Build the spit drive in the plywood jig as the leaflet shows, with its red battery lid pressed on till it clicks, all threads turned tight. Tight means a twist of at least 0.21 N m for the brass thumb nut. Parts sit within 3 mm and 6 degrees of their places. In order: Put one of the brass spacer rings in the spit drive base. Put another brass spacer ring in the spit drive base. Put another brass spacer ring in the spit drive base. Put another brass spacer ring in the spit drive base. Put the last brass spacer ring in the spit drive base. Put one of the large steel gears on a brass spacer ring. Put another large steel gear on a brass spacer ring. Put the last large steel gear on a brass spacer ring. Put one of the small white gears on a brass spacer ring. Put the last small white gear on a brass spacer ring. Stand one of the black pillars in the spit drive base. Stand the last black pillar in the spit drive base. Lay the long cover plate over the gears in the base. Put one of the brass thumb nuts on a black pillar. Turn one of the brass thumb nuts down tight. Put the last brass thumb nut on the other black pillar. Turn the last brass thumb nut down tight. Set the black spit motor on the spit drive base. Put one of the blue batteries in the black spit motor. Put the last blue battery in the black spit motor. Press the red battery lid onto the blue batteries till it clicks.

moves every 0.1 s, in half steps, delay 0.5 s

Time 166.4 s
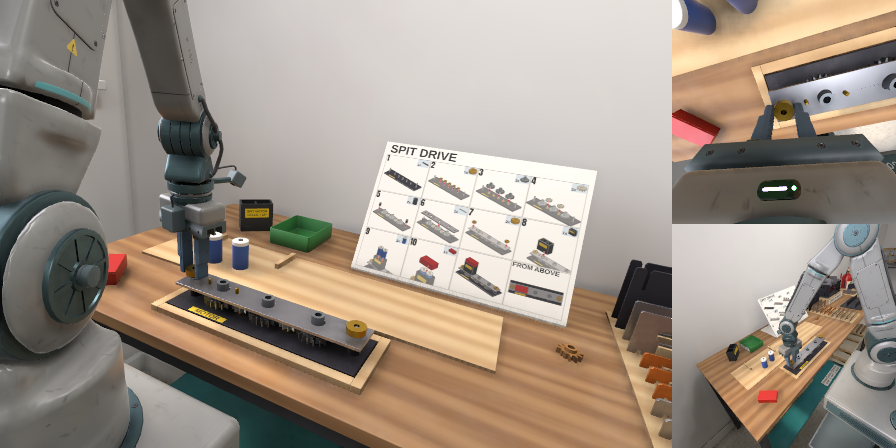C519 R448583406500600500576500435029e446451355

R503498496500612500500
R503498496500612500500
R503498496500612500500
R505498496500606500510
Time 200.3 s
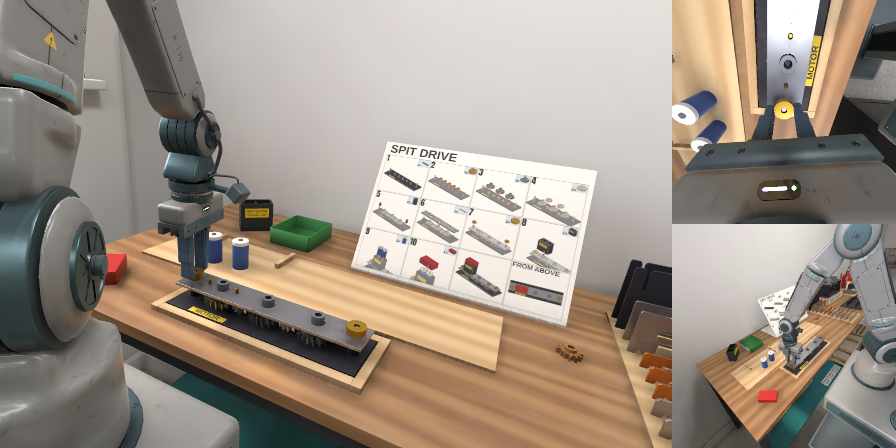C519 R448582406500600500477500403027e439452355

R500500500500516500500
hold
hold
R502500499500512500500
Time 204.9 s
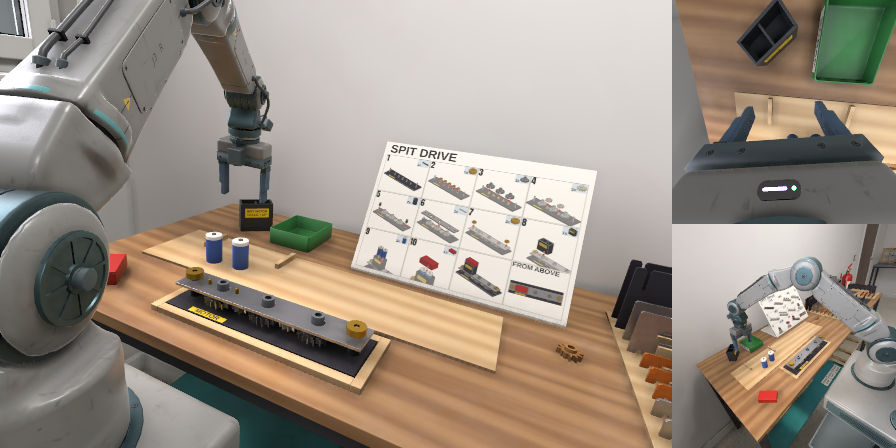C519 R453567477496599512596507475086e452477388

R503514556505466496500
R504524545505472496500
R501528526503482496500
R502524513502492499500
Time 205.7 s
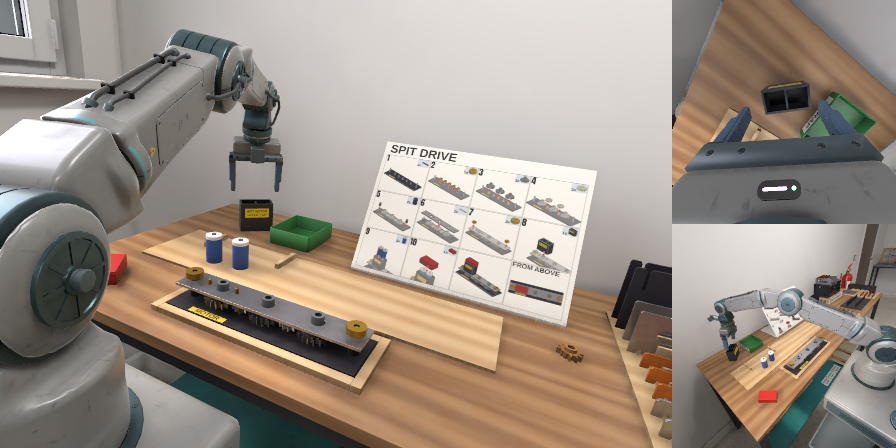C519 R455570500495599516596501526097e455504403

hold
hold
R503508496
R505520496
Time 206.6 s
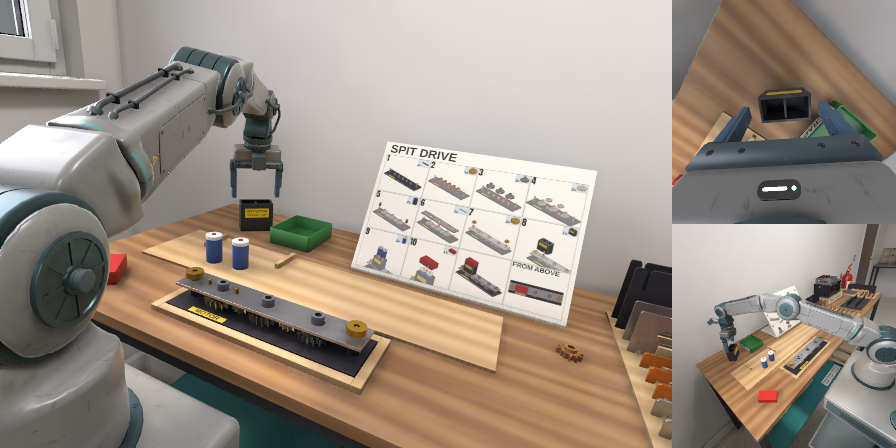C519 R455574502495599516595500530097e455507404

R500506500
hold
R500500500500500500474
hold
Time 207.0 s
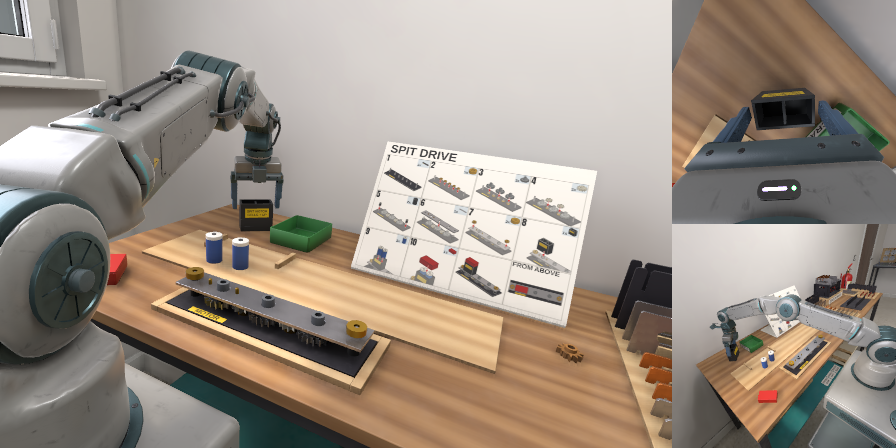C519 R456582501495599516595500530097e456509405

R500500500
hold
hold
hold
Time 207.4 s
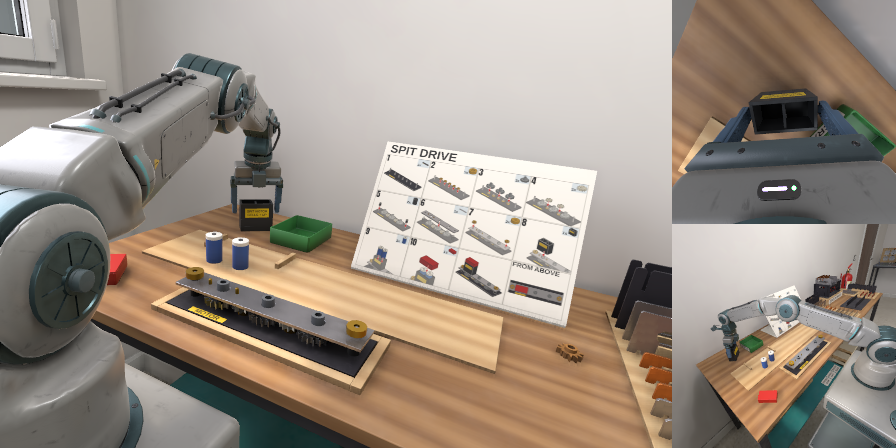C519 R456584501495599516595500530097e456509405

R500484500
R501464497500502500500
R501432488
R502410472500506500500
R504406447500512500500
R504422420500516500500
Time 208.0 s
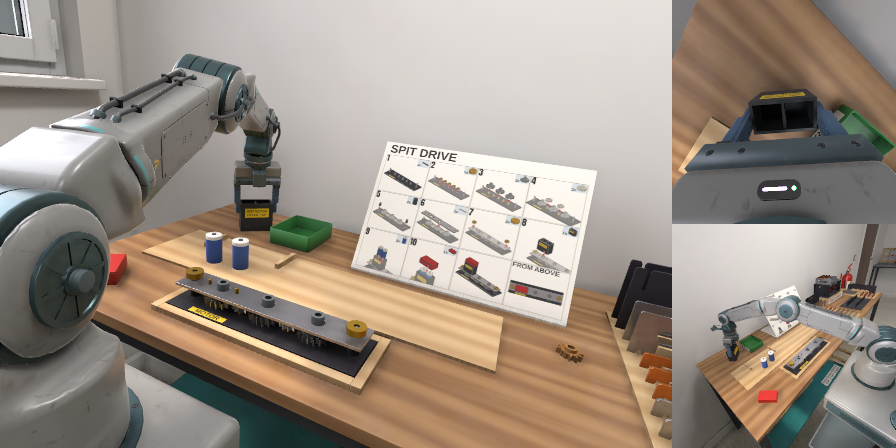C519 R456584501495599516595500530082e456510405

R506450397498520501500
R510474387498524501500
R510492382498526501500
R508498381497524499500
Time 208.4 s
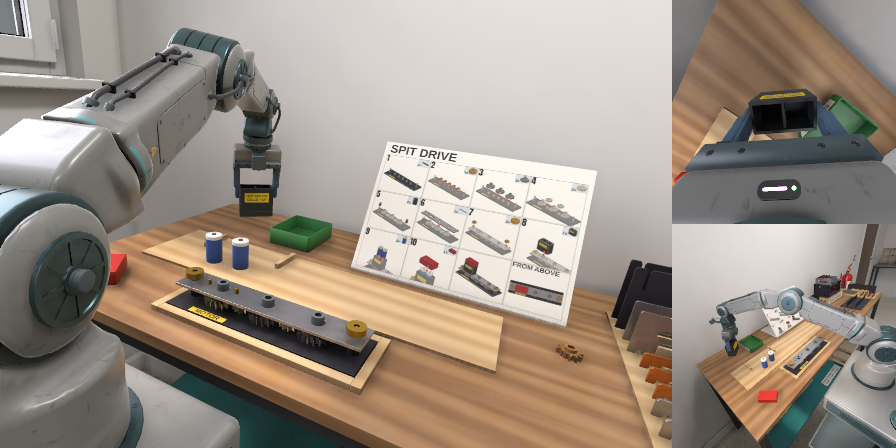C519 R456570498495599517596500527082e456501402

R506498382497524499500
R508498381498524501500
R508498381498524501500
R508498381498524501500
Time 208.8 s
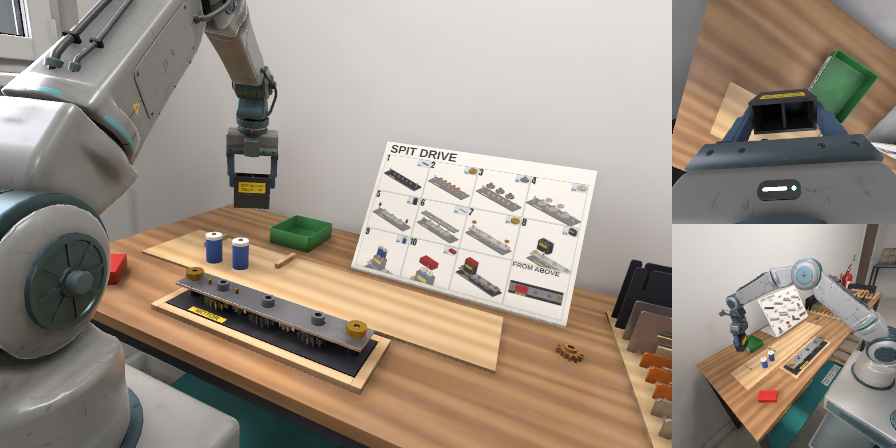C519 R457562481497599517599500515082e456477387

R507500384498524501500
R507500384500524500500
R508498383500524500500
R508498381500524500500
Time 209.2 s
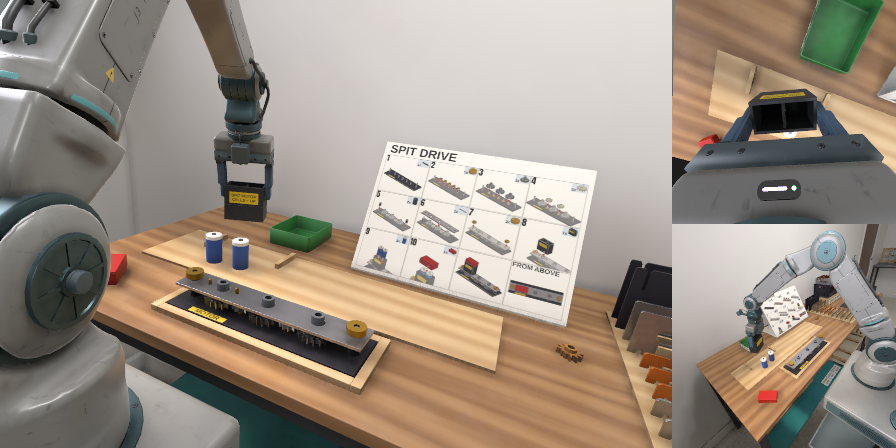C519 R458562455501599517600500496082e454461371

R508498381500526500500
R507500386500524500500
R505510398500522500500
R504522416498518501500
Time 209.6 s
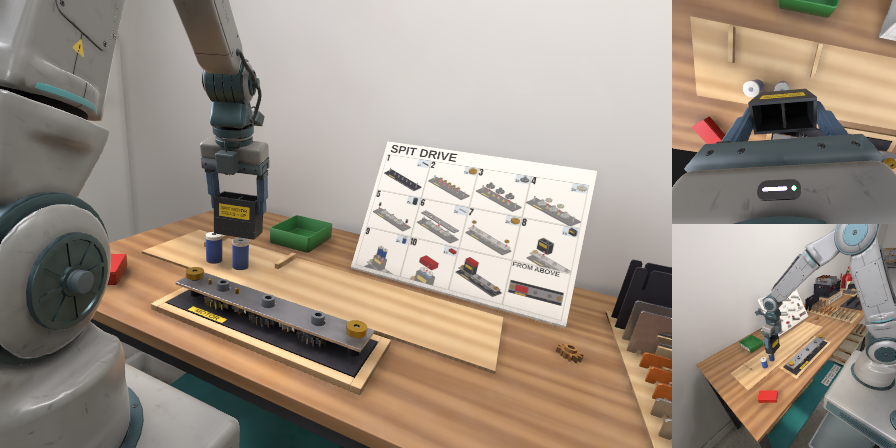C519 R460562432503599517598500479082e451451354

R502528448
R502526477500504500500
R500520496
R500512500
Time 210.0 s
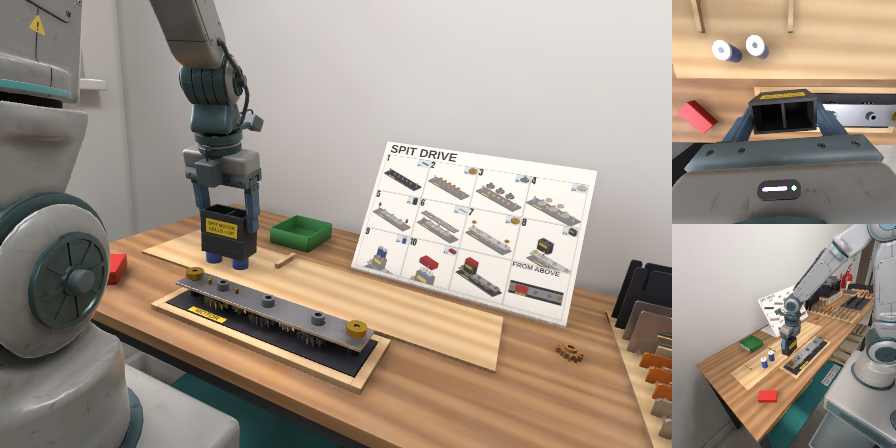C519 R461562409506598517593500463082e448445337

R501504502
R500502500
hold
hold
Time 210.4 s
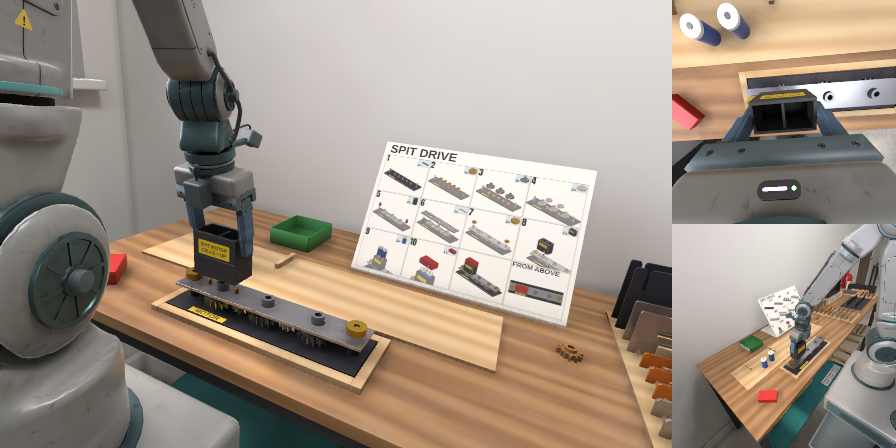C519 R462567399507598516590500457082e448444331

hold
hold
hold
R502500499
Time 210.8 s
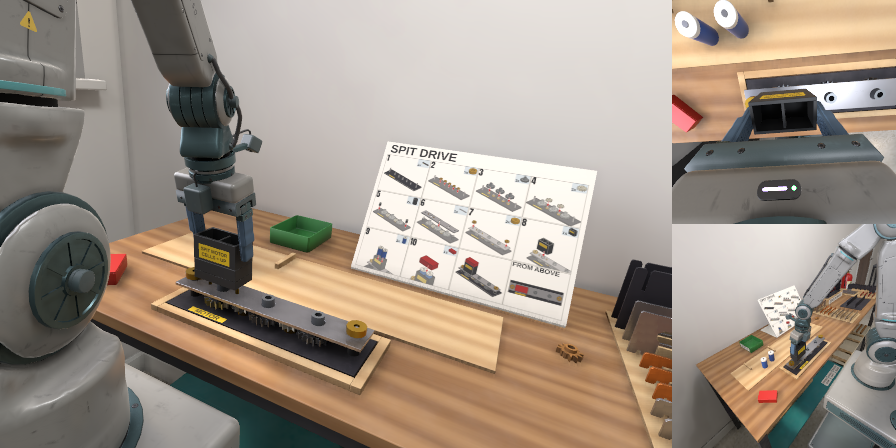C519 R462569399507598516590500457082e448444333

R502502499500502500500
R502506499
R500508500
R500510500
R500508500
R501508497
R501508497
R500510500
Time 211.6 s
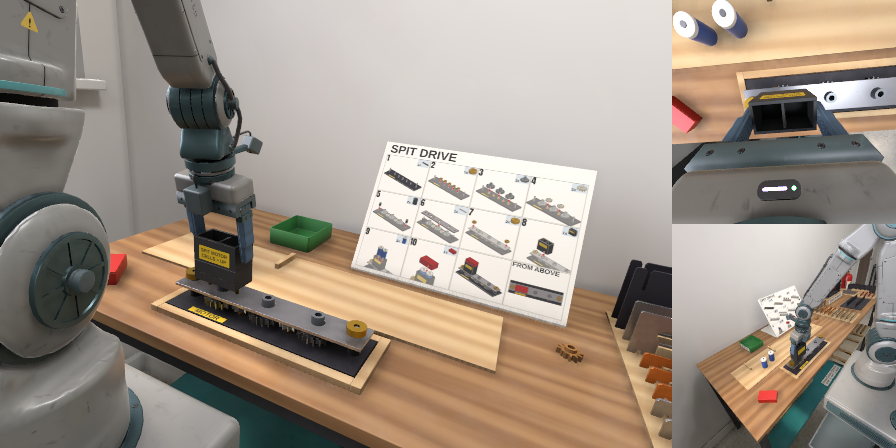C519 R462569399507598516590500456082e448444334

R500510500
R500508500
hold
R500498500
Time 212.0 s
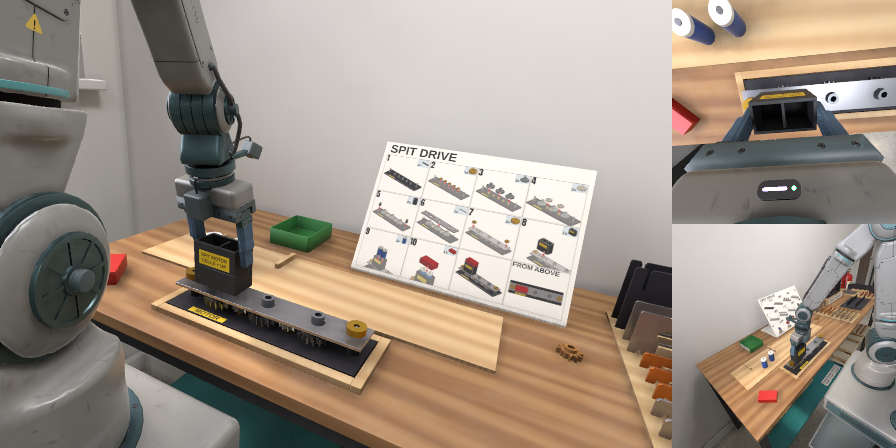C519 R462571399507598516590500456082e448445336

hold
hold
hold
hold
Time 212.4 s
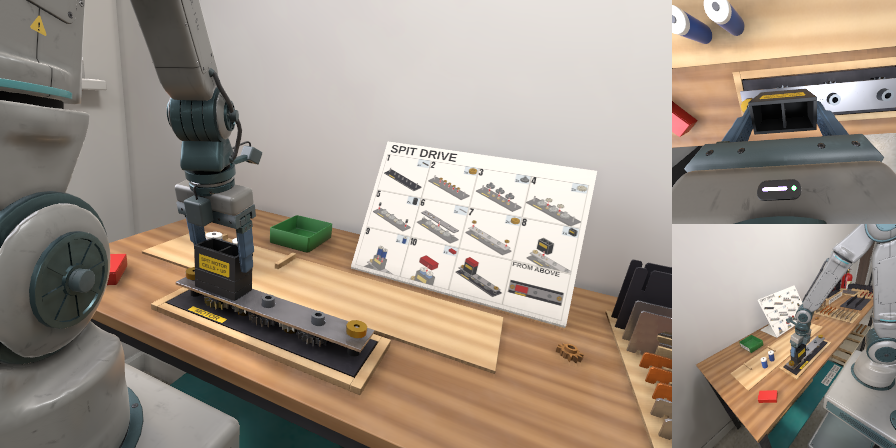C519 R462573399508598516590500456082e448445337

hold
R500500500500500500510
R500500500500500500508
hold
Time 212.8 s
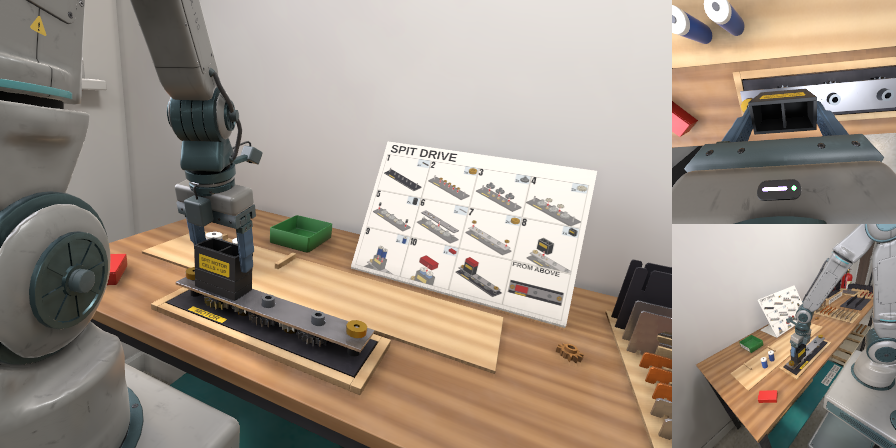C519 R462573399507598516590500456082e448445337

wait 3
R500484500
R501464502500500500497
R500432509499496498500
R500410518497488499493
R498414537493476499500
R497436550490468498493
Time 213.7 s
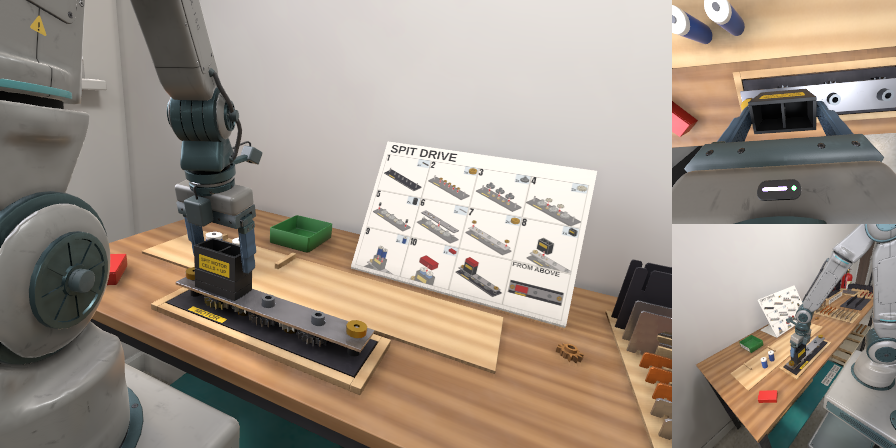C519 R462573399507598516590500456090e448445337

R497464563490462498500
R495480564490460498494
R496492562491460500500
R497498563491460500493
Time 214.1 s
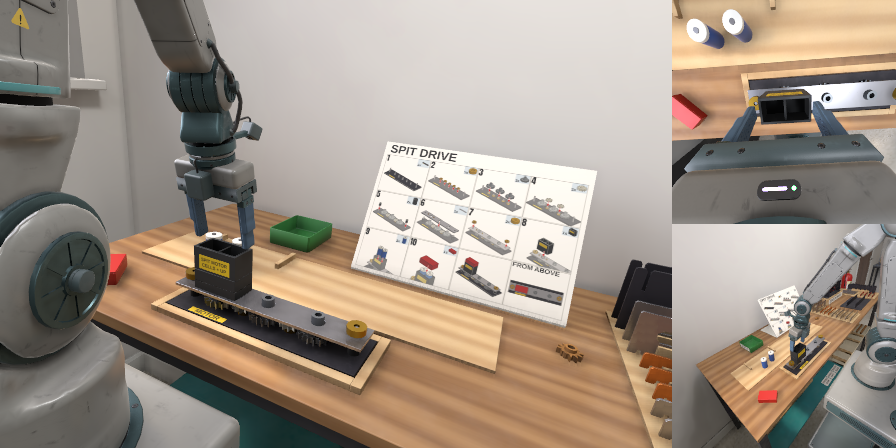C519 R462561401508599515591499459081e447443328

R497504563491460500500
R497508563491460500494
R496518562492460502500
R496530562494460501494
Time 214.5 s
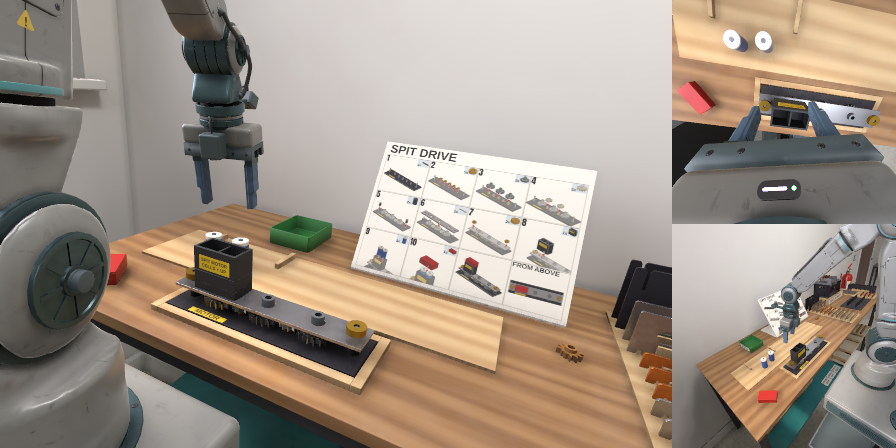C519 R461552412505599511598497482068e448444333

R496554557495462503500
R498574552495466503500
R499584536496478502500
R500580518498488501500
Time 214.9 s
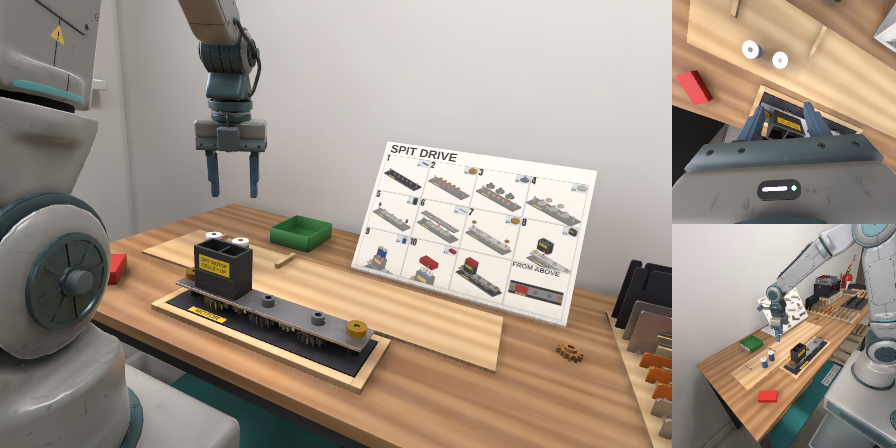C519 R460552424503600505599497510055e450448346

R497558504
R500536500
R500518500
R500508500
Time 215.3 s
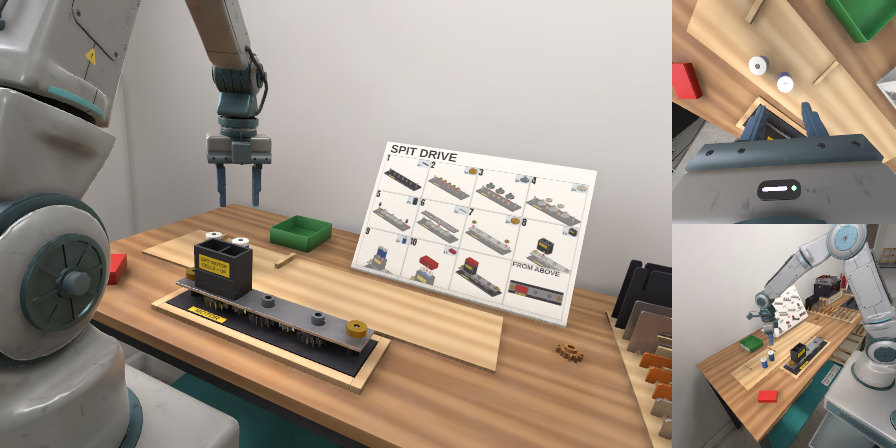C519 R460562436500600501593500536049e454455362

R500502500
hold
R500500500
hold
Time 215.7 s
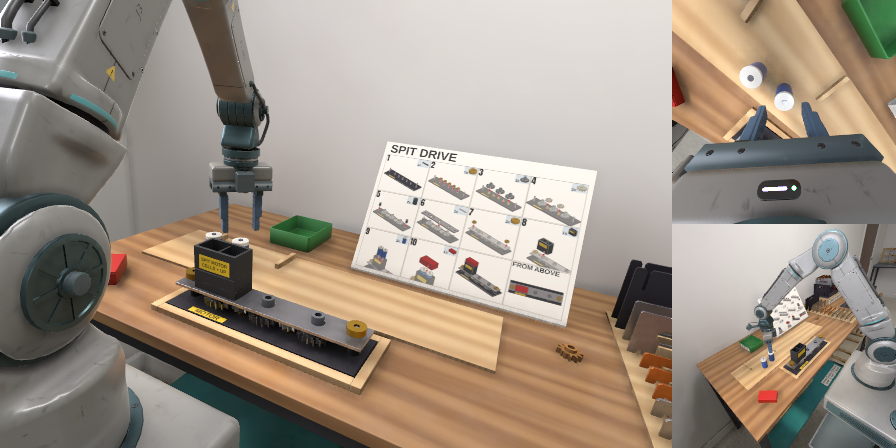C519 R460574438500600500591500541049e455460370

hold
R500506500
R501514502
R501526502
R501534502
R499532498
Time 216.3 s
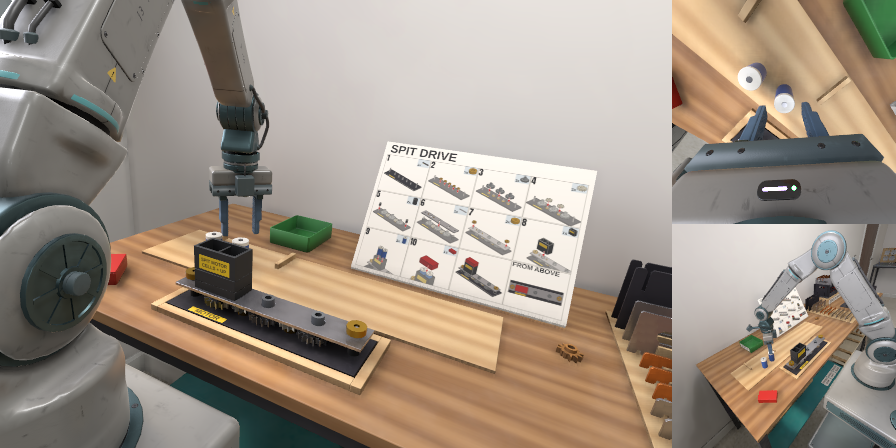C519 R460576438500600500591500541049e455461370

R500522500
hold
hold
hold
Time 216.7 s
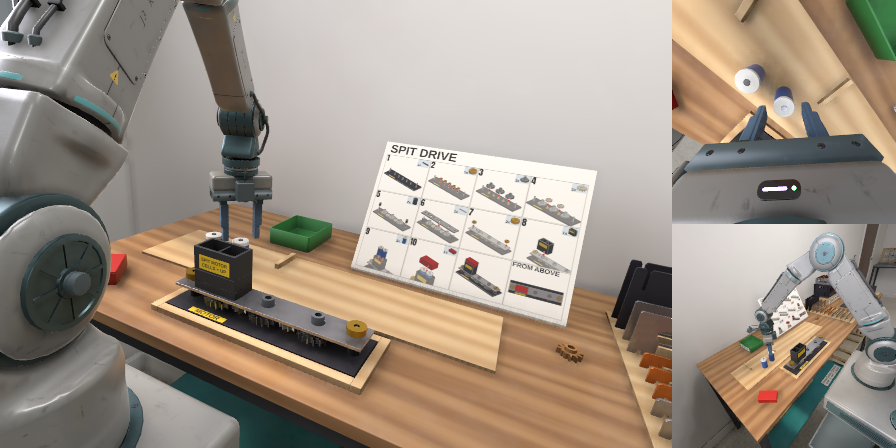C519 R460579439500600500591500541049e456462372

R500500500500500500473
hold
hold
hold
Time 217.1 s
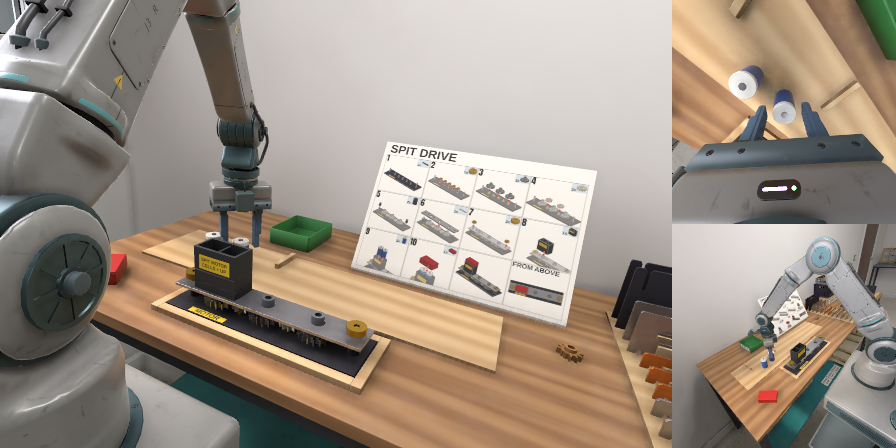C519 R460583439500600500591500541049e456464374

hold
hold
R500486500
R500466500
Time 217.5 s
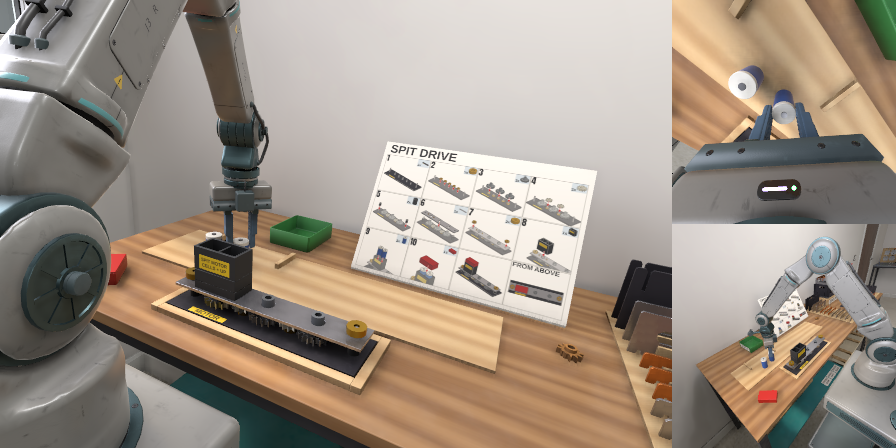C519 R460583439500600500591500541032e456464374

R502434499
R501408497
R500390496500498500500
R498390487500494500500
R498400468500484500500
R497416448500472500500
R497442433500464500500
